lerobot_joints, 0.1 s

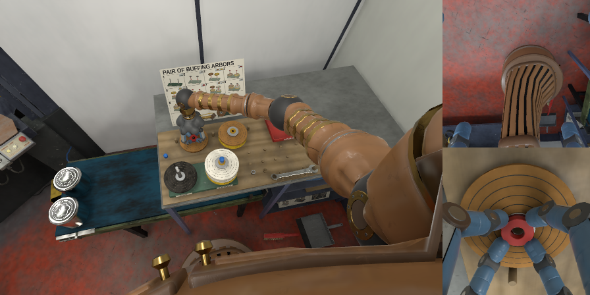R joints 21 54 -93 64 -122 72 100, 715 -57 45, 0 0 -100, -64 77 0, 35, tips 0 -26 179, 29 0 179, 0 28 179, -26 0 179. L joints 43 72 94 128 107 98 -136, -32 668 359, 0 0 -100, 82 58 0, 195, tips 0 110 179, 110 0 179, 0 -110 179, -110 0 179. Torso joints 641. Base. Head -17 60. Camera 100 -16 988, 47 -15 -87, -29 -96 0
{"right_j1.pos": 20.9, "right_j2.pos": 54.1, "right_j3.pos": -93.4, "right_j4.pos": 64.1, "right_j5.pos": -122.0, "right_j6.pos": 72.3, "right_j7.pos": 99.6, "right_grip.pos": 18, "right_thumb_x.pos": 0.0, "right_thumb_y.pos": -26.4, "right_thumb_z.pos": 178.8, "right_index_x.pos": 28.7, "right_index_y.pos": 0.0, "right_index_z.pos": 178.8, "right_middle_x.pos": 0.3, "right_middle_y.pos": 28.1, "right_middle_z.pos": 179.0, "right_ring_x.pos": -26.0, "right_ring_y.pos": -0.3, "right_ring_z.pos": 178.7, "left_j1.pos": 43.1, "left_j2.pos": 72.0, "left_j3.pos": 94.1, "left_j4.pos": 128.3, "left_j5.pos": 106.8, "left_j6.pos": 98.0, "left_j7.pos": -135.6, "left_grip.pos": 100, "left_thumb_x.pos": 0.0, "left_thumb_y.pos": 109.8, "left_thumb_z.pos": 178.8, "left_index_x.pos": 109.9, "left_index_y.pos": 0.0, "left_index_z.pos": 178.8, "left_middle_x.pos": 0.0, "left_middle_y.pos": -109.8, "left_middle_z.pos": 178.8, "left_ring_x.pos": -109.8, "left_ring_y.pos": 0.0, "left_ring_z.pos": 178.8, "t1.pos": 640.9, "forward.pos": 0.0, "left.pos": 0.0, "turn_left.pos": 0.0, "pan.pos": -17.1, "tilt.pos": 60.2}

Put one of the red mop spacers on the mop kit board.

{"right_j1.pos": 21.1, "right_j2.pos": 54.2, "right_j3.pos": -93.4, "right_j4.pos": 64.4, "right_j5.pos": -122.0, "right_j6.pos": 72.5, "right_j7.pos": 99.7, "right_grip.pos": 17, "right_thumb_x.pos": 0.0, "right_thumb_y.pos": -27.4, "right_thumb_z.pos": 178.8, "right_index_x.pos": 29.7, "right_index_y.pos": 0.0, "right_index_z.pos": 178.8, "right_middle_x.pos": 0.3, "right_middle_y.pos": 29.1, "right_middle_z.pos": 179.0, "right_ring_x.pos": -27.0, "right_ring_y.pos": -0.3, "right_ring_z.pos": 178.7, "left_j1.pos": 43.1, "left_j2.pos": 72.0, "left_j3.pos": 94.1, "left_j4.pos": 128.3, "left_j5.pos": 106.8, "left_j6.pos": 98.0, "left_j7.pos": -135.7, "left_grip.pos": 100, "left_thumb_x.pos": 0.0, "left_thumb_y.pos": 109.8, "left_thumb_z.pos": 178.8, "left_index_x.pos": 109.9, "left_index_y.pos": 0.0, "left_index_z.pos": 178.8, "left_middle_x.pos": 0.0, "left_middle_y.pos": -109.9, "left_middle_z.pos": 178.8, "left_ring_x.pos": -109.9, "left_ring_y.pos": 0.0, "left_ring_z.pos": 178.8, "t1.pos": 640.9, "forward.pos": 0.0, "left.pos": 0.0, "turn_left.pos": 0.0, "pan.pos": -17.1, "tilt.pos": 60.2}
